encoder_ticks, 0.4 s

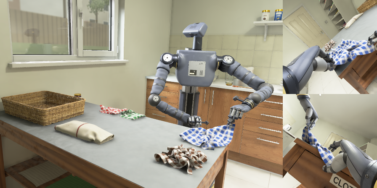R joints 31 17 -100 86 -74 -98 112, 469 -24 -10, 93 -6 -36, 36 -2 93, 63, tips 15 8 125, 23 87 125, 6 86 125, -10 40 66, -21 39 60. L joints 45 48 -59 95 90 -26 -31, 594 121 82, 29 -37 -88, -54 70 -47, 0, tips 13 -43 124, 24 -47 125, 6 -51 126, -10 -43 56, -22 -42 51. Torso joints 680. Base. Camera 1754 -310 463, -98 -6 -21, -7 100 4
2399,2242,905,3027,1208,935,3323,63,15,8,125,23,87,125,6,86,125,-10,40,66,-21,39,60,2565,2595,1381,3129,3068,1748,1695,0,13,-43,124,24,-47,125,6,-51,126,-10,-43,56,-22,-42,51,680,0,0,2048

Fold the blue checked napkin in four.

2398,2230,915,2974,1195,927,3353,72,15,3,125,23,91,125,6,90,125,-10,40,66,-21,39,59,2565,2595,1381,3129,3068,1748,1694,0,21,-80,102,17,-29,115,4,-32,114,-11,-42,56,-22,-42,51,680,0,0,2048
